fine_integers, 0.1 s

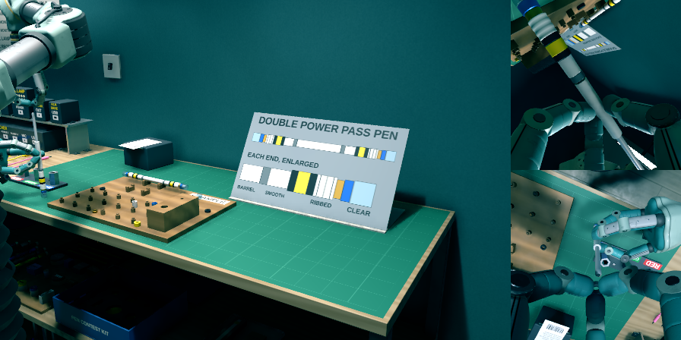R 466 140 244, 1 1 -100, 16 99 1, 7, tips 0 -11 131, 10 6 131, -10 6 131. L 457 143 117, 53 -85 1, 85 53 0, 5, tips 0 16 147, 5 -6 143, -6 -6 143. Base. Camera -281 -974 446, 82 50 -29, 52 -85 0
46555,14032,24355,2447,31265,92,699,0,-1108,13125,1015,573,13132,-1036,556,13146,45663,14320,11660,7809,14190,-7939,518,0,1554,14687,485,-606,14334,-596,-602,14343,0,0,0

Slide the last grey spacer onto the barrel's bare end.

46470,14139,23727,2423,31267,97,0,0,-576,12716,131,85,12440,-115,74,12517,45658,14404,11344,7801,14267,-7948,0,0,-433,13592,-948,540,13246,911,530,13230,3,3,-2
